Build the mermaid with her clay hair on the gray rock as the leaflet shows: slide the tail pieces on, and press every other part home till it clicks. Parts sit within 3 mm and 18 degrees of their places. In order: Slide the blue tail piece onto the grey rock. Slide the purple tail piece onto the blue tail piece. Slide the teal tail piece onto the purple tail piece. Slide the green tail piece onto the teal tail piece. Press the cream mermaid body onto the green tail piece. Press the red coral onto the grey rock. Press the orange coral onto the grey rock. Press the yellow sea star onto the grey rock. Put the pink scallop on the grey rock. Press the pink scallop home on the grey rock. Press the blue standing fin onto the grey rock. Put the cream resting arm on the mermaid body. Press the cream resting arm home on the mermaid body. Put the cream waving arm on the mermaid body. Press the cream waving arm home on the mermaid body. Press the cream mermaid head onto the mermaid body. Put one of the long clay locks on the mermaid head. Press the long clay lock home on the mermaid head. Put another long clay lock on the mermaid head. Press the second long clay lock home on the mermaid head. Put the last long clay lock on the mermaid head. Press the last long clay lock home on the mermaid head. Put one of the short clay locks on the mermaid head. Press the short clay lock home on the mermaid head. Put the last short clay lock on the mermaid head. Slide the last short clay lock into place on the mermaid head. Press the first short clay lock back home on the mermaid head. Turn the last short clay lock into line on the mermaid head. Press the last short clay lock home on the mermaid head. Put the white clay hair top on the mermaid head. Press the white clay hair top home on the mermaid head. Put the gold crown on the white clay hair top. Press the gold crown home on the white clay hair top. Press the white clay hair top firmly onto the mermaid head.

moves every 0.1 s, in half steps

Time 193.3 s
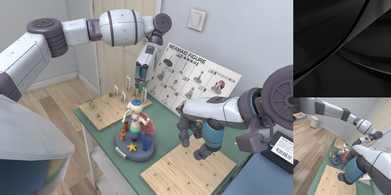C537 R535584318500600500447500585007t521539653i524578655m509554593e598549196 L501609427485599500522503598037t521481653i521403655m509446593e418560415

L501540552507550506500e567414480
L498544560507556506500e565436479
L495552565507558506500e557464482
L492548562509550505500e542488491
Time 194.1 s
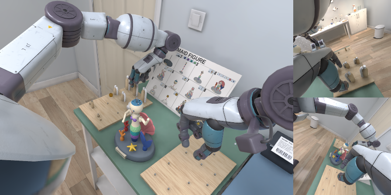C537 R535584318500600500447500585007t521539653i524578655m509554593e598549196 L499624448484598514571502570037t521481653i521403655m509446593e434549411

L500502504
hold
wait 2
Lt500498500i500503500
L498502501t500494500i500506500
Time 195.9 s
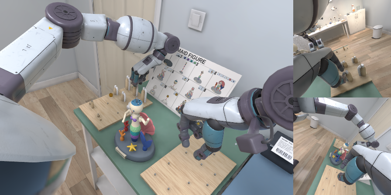C537 R535584318500600500447500585007t521539653i524578655m509554593e598549196 L499627449484598515572501569005t522461652i524425654m509446592e434550411

Li499495501
hold
hold
Lt500497500i500502500
Lt500496500i500504500
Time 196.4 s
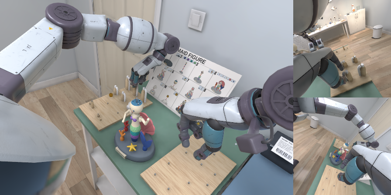C537 R535584318500600500447500585007t521539653i524578655m509554593e598549196 L499627449484598516572501569010t521463653i523420655m509446593e434550411

hold
Lt500497500i500504500
Lt500497500i500504500
Li500504500
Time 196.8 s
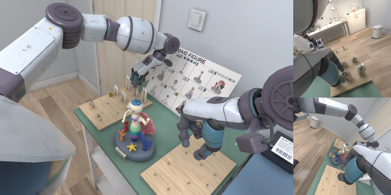C537 R535584318500600500447500585007t521539653i524578655m509554593e598549196 L499627449484598516572501569003t521459653i524425655m509446593e434550411

Lt500497500i501505500
Lt500497500i501505500
Li501505500
Lt500501500i500501500
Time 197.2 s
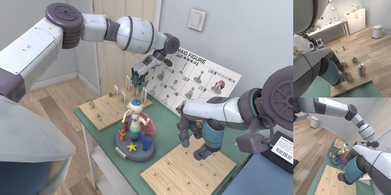C537 R535584318500600500447500585007t521539653i524578655m509554593e598549196 L499627449484598516572501569000t521457653i525429655m509446593e434550411

Lt500497499i500504498m500500499
Lt501493498i501507497m500500496
Lt501490497i502509497
Lm500500496
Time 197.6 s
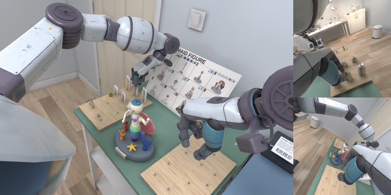C537 R535584318500600500447500585007t521539653i524578655m509554593e598549196 L499627449484598515572501569000t522456652i525431655m509446589e434550411

L500492500m500500496
L500480500i501509497m500500496
L498468490500494500500m500500496e494480496
L495458474500486500500m500500496e487470495
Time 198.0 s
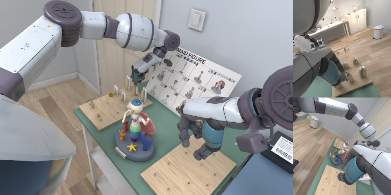C537 R535584318500600500447500585007t521539653i524578655m509554593e598549196 L498623448484597515570501571000t521456652i525431655m509446584e434548411

L494446457498474501500e482462493
L498432444498462501500m500500496e475460491
L502424438498452501500e471464493
L506422434497444499500
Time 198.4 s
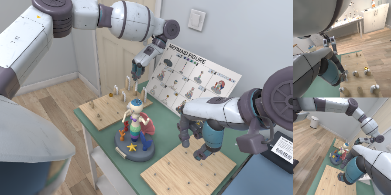C537 R535584318500600500447500585007t521539653i524578655m509554593e598549196 L498609436480597510547500588000t521456652i525431655m509445580e428540409

L511422434497438499500m500499498e453492503
L514428435496434500500e447510508
L517436434495434498500e443516509
L520442430495434498500e437524510
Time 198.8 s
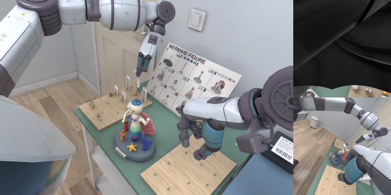C537 R535584318500600500447500585007t521539653i524578655m509554593e598549196 L501594422478598500503500600000t521456652i525431655m509444579e418540410

L522450425497434499500e434526509
L525464417497434499500e430542510
L525480411497434497500e429552511
L522500405496436495500e429564511
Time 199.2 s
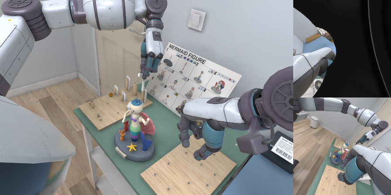C537 R535584318500600500447500585007t521539653i524578655m509554593e598549196 L507588404480598491458500591000t521456652i525431655m509444579e405547412

L515508404496440495500e426558506
L508512403496446495500e429534498
L502508414497456497500e438510492
L500502428497470497500
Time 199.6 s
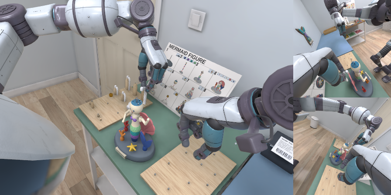C537 R535584318500600500447500585007t521539653i524578655m509554593e598549196 L508590385485598485430500571000t521456652i525431655m509444579e392553412

L498500449497480497500
L497498468498488496500
L498498486
L499498494499498498500
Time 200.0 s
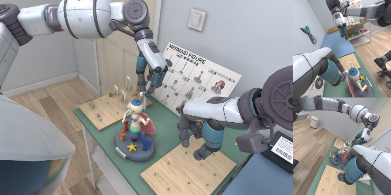C537 R535584318500600500447500585007t521539653i524578655m509554593e598549196 L508589379488598484425502566000t521456652i525431655m509444579e387553411

L501500497
hold
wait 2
L497502499498498501500
L496504495496494502500
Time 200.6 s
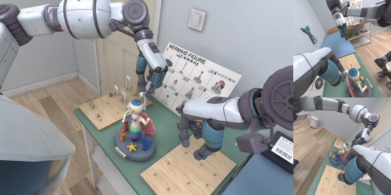C537 R535584318500600500447500585007t521539653i524578655m509554593e598549196 L508590379488598483425502566000t521456652i525431655m509444579e387554411

L493506494496492502500
L492506492496490502500
L493506494496492502500
L496506495
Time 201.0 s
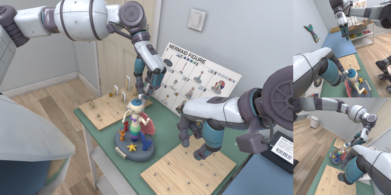C537 R535584318500600500447500585007t521539653i524578655m509554593e598549196 L506591377488597480421503561000t521456652i525431655m509444579e384555411

L499506498
L500508500
L501508502
L500508500
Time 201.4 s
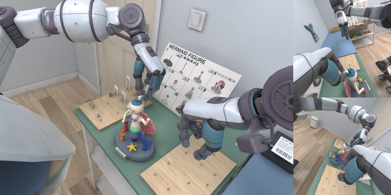C537 R535584318500600500447500585007t521539653i524578655m509554593e598549196 L506592377488597479420503560000t521456652i525431655m509444579e384556411

L500506500
L500506500
L500506500
Lt502491498
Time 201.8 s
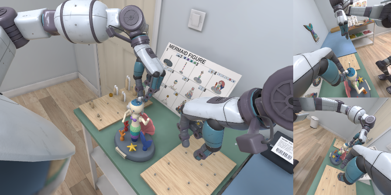C537 R535584318500600500447500585007t521539653i524578655m509554593e598549196 L506594377488597479420503560000t521456652i525431655m509444579e384556411

L500502500
hold
hold
L500500500t502494498i501506498
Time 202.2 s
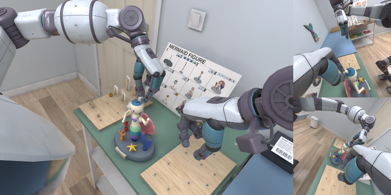C537 R535584318500600500447500585007t521539653i524578655m509554593e598549196 L506594377488597479420503560000t521456653i525431655m509444579e384556411

Lt500499500i500501500
L500498500t500501500i500499500
hold
L500496500t500501500i500499500
